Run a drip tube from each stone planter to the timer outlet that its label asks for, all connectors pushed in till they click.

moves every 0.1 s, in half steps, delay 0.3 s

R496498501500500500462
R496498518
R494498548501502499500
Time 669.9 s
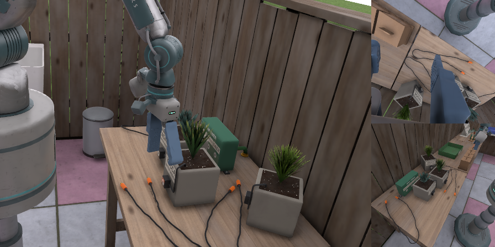C524 R495614459500600500444501583090e436476476

R492498579501504496500
R489500602503506494500
R489500610504506493500
R490500612506506494500
R490500612506504494500
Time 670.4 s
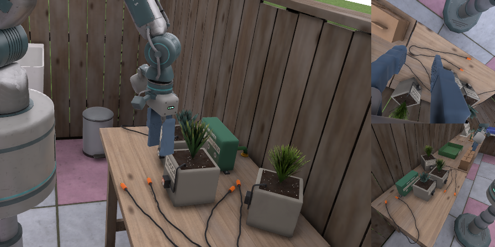C524 R494614472502600500447501584052e434475482

R489500613504504496500
R489500613504506496500
R489500613506506494500
R489500613506506494500
R489500613506506494500
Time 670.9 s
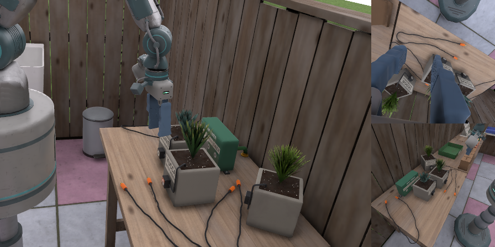C524 R492615500507600502451501587052e432474494

R492502613506506494500
R492502613504504493500
R492500613504504493500
R490500615506506494500
R489500613506506494500
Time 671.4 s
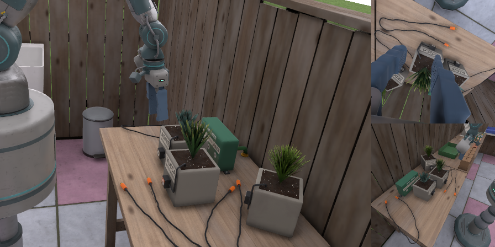C524 R491616529512599505455501589052e431474507

R490500612504504496500
R490500612503504494500
R492502613503506494500
R492500613504506493500
R492500610506506494500
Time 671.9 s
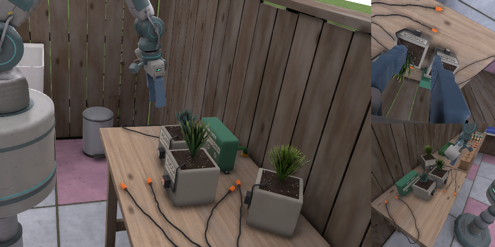C524 R489616557517598506459501591052e430478521

R492500599506504494500
R493500583504504496500
R494500554
R499498524
R499498501
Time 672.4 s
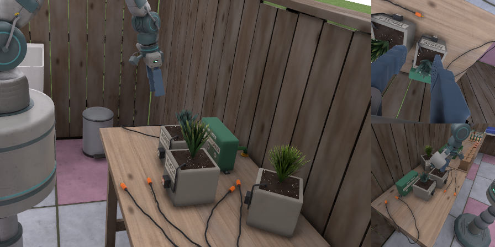C524 R487617585522597508465501593052e428483534

hold
hold
hold
hold
R499496496
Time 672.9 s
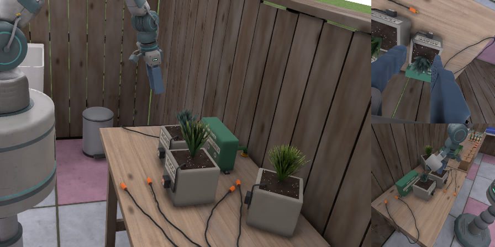C524 R487617587522597508464500593052e428484536

hold
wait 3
R499502499
R497510497e501516501
R499522496e501530501
R499534496e501540501
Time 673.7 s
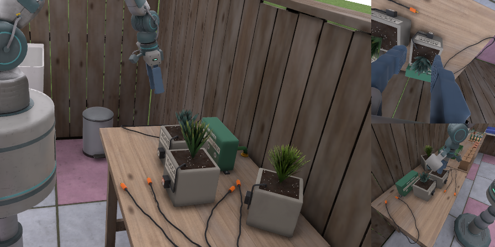C524 R487617587522597508464500593052e428484536

R500540497e504546504
R499548499e506550506
R499552499e506552506
R499550499e506552506
R499544499e503548503
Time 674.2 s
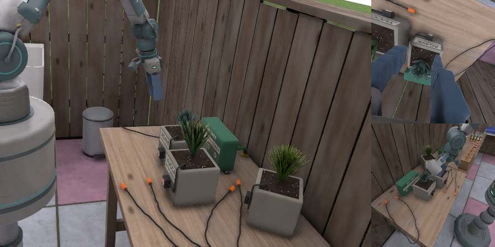C524 R487627586522597508464500593052e428493536

R499540499e501546501
R499540496e501546501
R499540496e501546501
R500542497e503548503
R499540499e501548501
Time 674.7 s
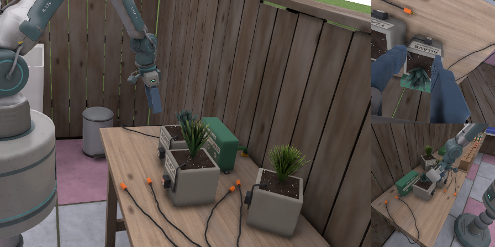C524 R487639586522597508464500593052e429505536

R499542499e503550503
R499544499e503548503
R499544499e503548503
R499544499e503548503
R499540499e501546501
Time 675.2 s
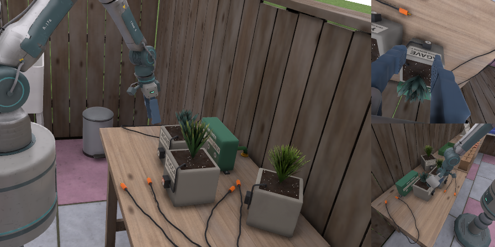C524 R487650586522597508464500593052e429516536

R500540497e501546501
R500540497e501546501
R499540496e501546501
R497542497e503546503
R499540499e501546501
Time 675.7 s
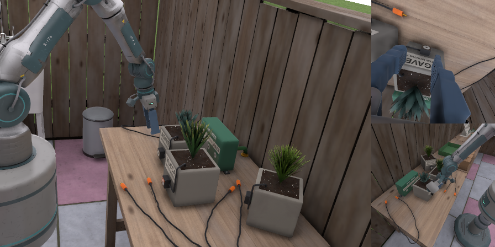C524 R487662586522597508464500593052e429527536

R499544499e503548503
R499542499e501548501
R499542499e501548501
R499536499e499546499
R500528497e497540497
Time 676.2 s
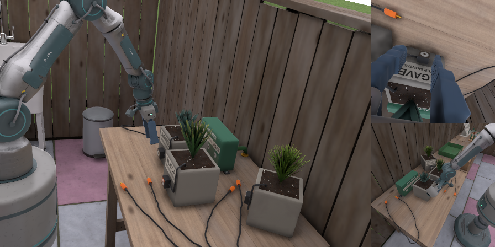C524 R487673586522597508464500593052e429538536

R500516497e499526499
R500506497
hold
hold
hold
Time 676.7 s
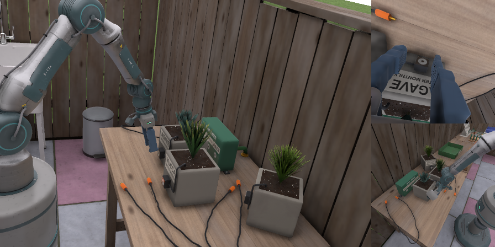C524 R487679586522597508464500593052e428546535

R499500499
hold
R503504500
R514514506
R525524508
R530528510501498499500
R525524508
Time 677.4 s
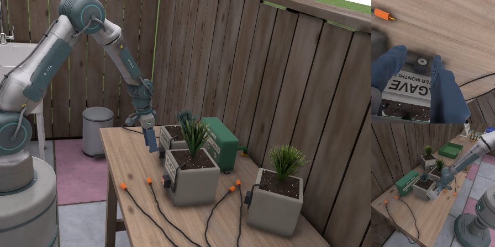C524 R488681587522597508464500593052e429547537

R517516506
R511508503500500500460
R507502496500500500460
R504500493500500500460
R500498494
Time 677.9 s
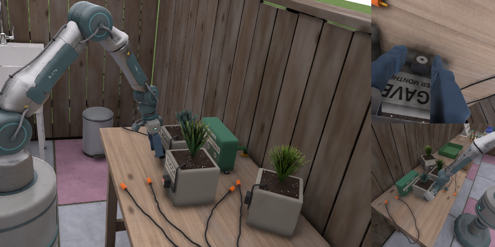C524 R494686589522597509464500593052e434552540

R499496499500500500464
hold
hold
hold
hold
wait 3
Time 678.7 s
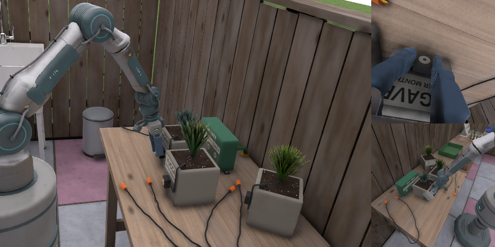C524 R495687589522597509464500593035e435552540

hold
R494494497
R489494494
R479494490
R470494487
R463494486
R463494486
R465494487
R467494487
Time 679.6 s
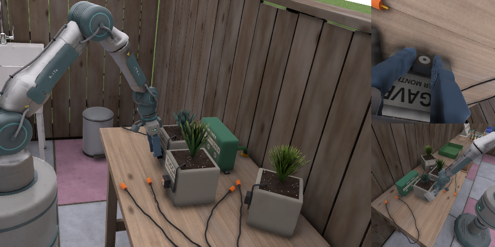C524 R491687587522597509463500593036e432550539

R475494489
R483494492
R492494494
hold
hold
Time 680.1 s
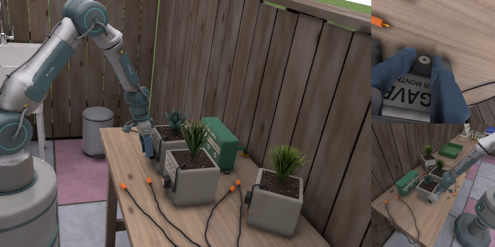C524 R484687585522597509463500593036e429548538

hold
R499494499501500499517
hold
hold
hold
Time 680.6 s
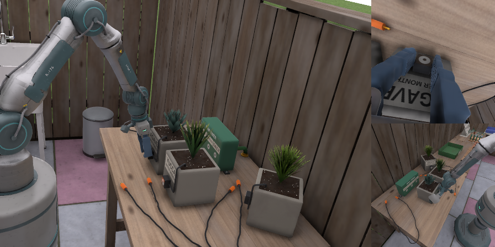C524 R483686585522597509463500593041e429548538

R496492499
R487480499
R479466499
R476456496
R479444493503496500500
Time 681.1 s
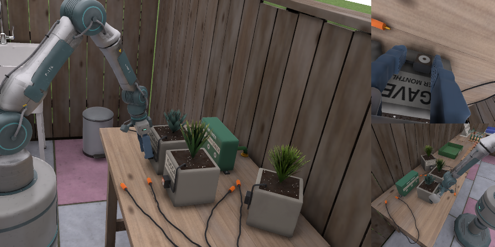C524 R482685585522597509463500593052e428547537

R483424494511488500500
R490406496517484497481
R497396497518484493500
R506392500517488489500
R513392504516490484500
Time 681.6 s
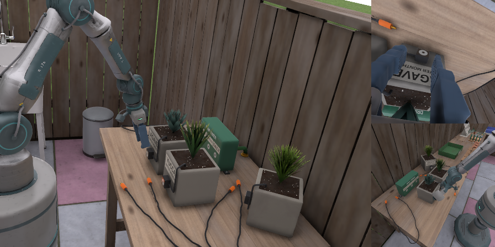C524 R478669584523596517457494590052e418537527

R517392506513494482500
R521394507513496479500
R523400506511500477500
R520416503507502479500
R513442501504502484500
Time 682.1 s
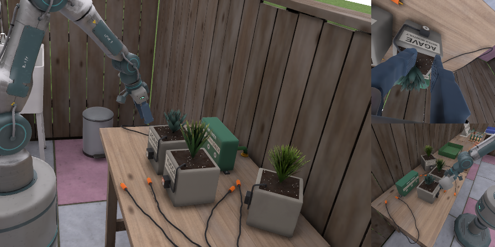C524 R481642585534589531449490585033e405528512

R506472503
hold
R499498499
hold
hold
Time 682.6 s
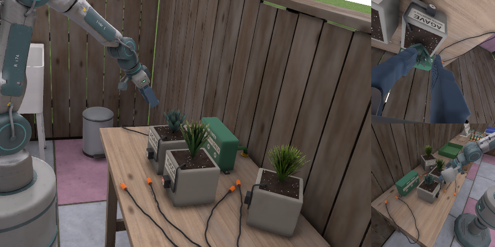C524 R484630586543584534449492586033e400526507

hold
hold
R499500499
hold
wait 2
B503502500
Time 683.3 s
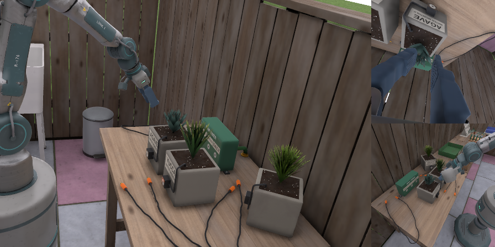C524 R484630586543584534449492586033e400526507

B510506500
B521513500
B533520500
B543526499
B551531499
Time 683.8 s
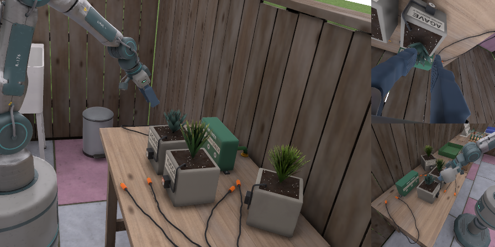C524 R487630591544583534449492586033e402526511

B556534499
B558536499
B558536499
B556534500
B551531500
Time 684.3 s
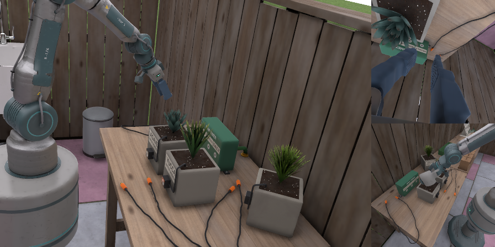C524 R499631617543584534449492586033e414526537

B543526500
B533520499
R499496493501500499500 B522513499
R499496493 B510506500
hold
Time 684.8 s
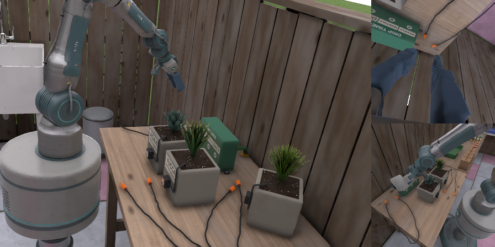C524 R511631642544584533449492586033e426526562

hold
hold
hold
hold
hold
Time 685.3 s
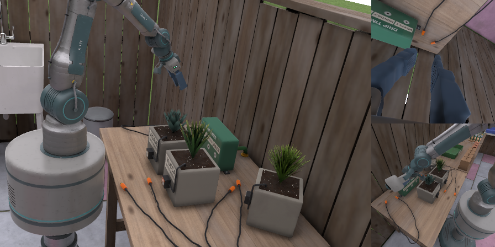C524 R512630644544583534449492586033e427526565

hold
R514514475499500507500
R531530452496500513500
R548546429496500518500
R552552419494500520500
R555556414493500521500
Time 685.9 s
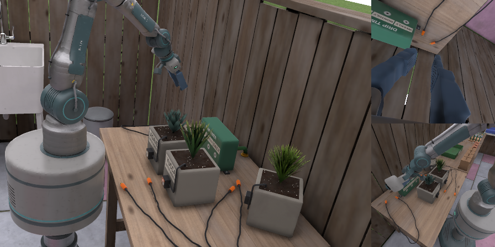C524 R513632641542585533449491586033e429527565

R554556412492500523500
R555556411492500523500
R554558409490498521500
R552558408489498520500
R549560408487498521500
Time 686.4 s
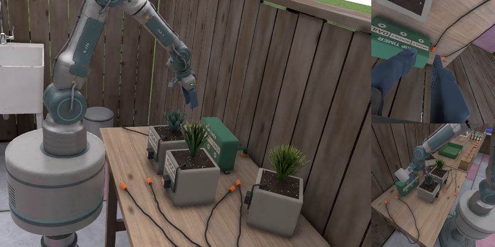C524 R527646621525593528451487586033e445531566

R545562409489498520500
R541566411489498520500
R538570414489496517500
R538574417487492516500
R541568417489488511500
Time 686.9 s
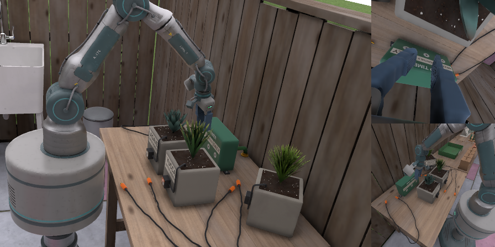C524 R541664596504598520452485587033e466541564

R548556415492482508500
R556538412494478506500
R561526408496474501500
R562526407497472500500
R559532409499472499500
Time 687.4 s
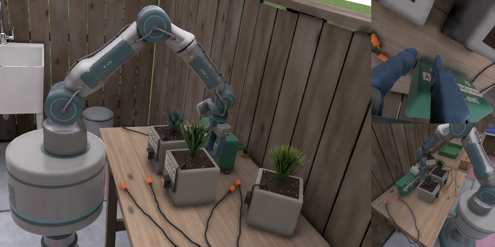C524 R551679576492599513445485582033e485556558

R551540424500476497500
R537538441500480497500
R518524467
hold
hold
